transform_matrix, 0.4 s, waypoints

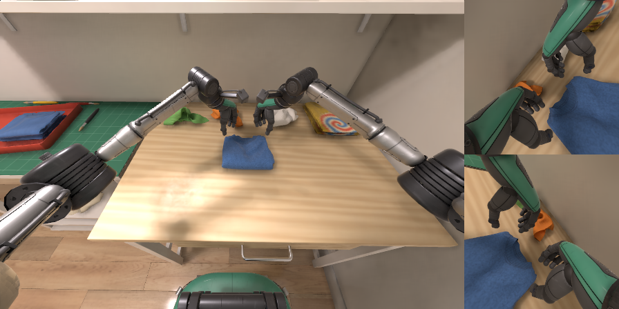R 630 -116 78, -9 0 -100, 90 43 -9, 46, tips 15 16 124, 21 77 125, 4 77 125, -13 78 122, -28 80 109. L 630 15 78, -10 0 -99, -90 43 9, 46, tips 14 -16 124, 21 -78 126, 4 -78 125, -13 -78 122, -28 -80 109. Base. Head 0 38. Camera 167 0 454, 66 0 -75, 0 -100 0
right matrix: -0.426 0.900 -0.095 0.630 0.904 0.427 -0.001 -0.116 0.039 -0.086 -0.995 0.078; gripper: 0.046; thumb: 0.015 0.016 0.124; index: 0.021 0.077 0.125; middle: 0.004 0.077 0.125; ring: -0.013 0.078 0.122; little: -0.028 0.080 0.109
left matrix: -0.423 -0.900 -0.102 0.630 -0.905 0.425 -0.002 0.015 0.045 0.092 -0.995 0.078; gripper: 0.046; thumb: 0.014 -0.016 0.124; index: 0.021 -0.078 0.126; middle: 0.004 -0.078 0.125; ring: -0.013 -0.078 0.122; little: -0.028 -0.080 0.109
base: 0.000 0.000 0.000
head: 0.001 0.662

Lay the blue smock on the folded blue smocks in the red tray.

right matrix: -0.422 0.902 -0.094 0.632 0.906 0.424 -0.001 -0.116 0.039 -0.085 -0.996 0.079; gripper: 0.047; index: 0.021 0.078 0.125; middle: 0.004 0.078 0.125
left matrix: -0.419 -0.902 -0.106 0.631 -0.907 0.421 -0.001 0.014 0.045 0.096 -0.994 0.078; gripper: 0.047
